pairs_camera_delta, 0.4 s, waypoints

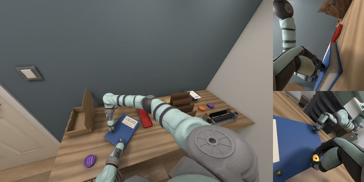R -166 257 635, -5 79 61, 10 61 -79, 16, tips 13 25 104, 20 53 105, 5 53 105. L -101 322 565, -17 15 97, -43 88 -21, 0, tips 10 -38 103, 18 -41 105, 3 -42 106. Base. Camera 645, 5 -79 -61

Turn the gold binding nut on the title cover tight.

R: position x=+0 y=+1 z=+0 rotation rx=-1.1 ry=+22.1 rz=+16.7 grip=-15 thumb thumb_x=+1 thumb_y=+12 thumb_z=-3 index index_x=-1 index_y=-5 index_z=-2 middle middle_x=+0 middle_y=-6 middle_z=-2 | L: position x=-1 y=+3 z=+2 rotation rx=-0.3 ry=-0.2 rz=+0.0 thumb thumb_x=+3 thumb_y=-2 thumb_z=+0 index index_x=-1 index_y=+5 index_z=-2 middle middle_x=+1 middle_y=+5 middle_z=-3 | base forward=+0 left=+0 turn_left=+0.0
